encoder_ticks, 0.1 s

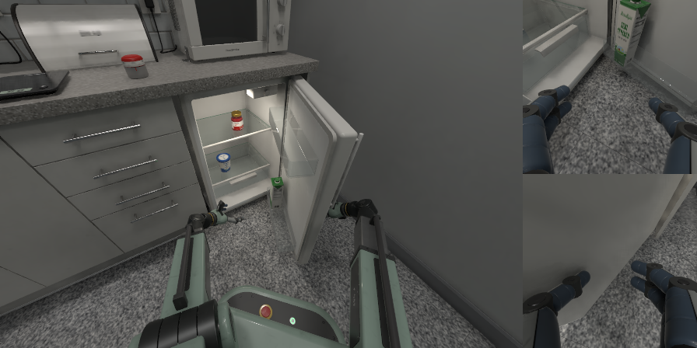R joints 9 78 127 47 -69 3, 655 -101 333, 32 64 -70, 89 -45 0, 52, tips 0 -34 145, 12 35 147, -12 35 147. L joints 33 65 14 62 -48 -1, 562 313 294, 74 -30 -60, -37 -93 1, 102, tips 0 60 146, 12 -59 147, -12 -59 147. Torso joints 113. Camera 41 22 1090, 72 19 -67, 26 -97 0
2154,2930,127,2580,1263,2081,52,0,-34,145,12,35,147,-12,35,147,2425,2791,14,2751,1502,2034,102,0,60,146,12,-59,147,-12,-59,147,113

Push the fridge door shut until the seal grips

2084,2920,94,2579,1316,2120,57,0,-39,145,12,35,147,-12,35,147,2528,2830,7,2658,1390,2039,102,0,60,146,12,-59,147,-12,-59,147,113
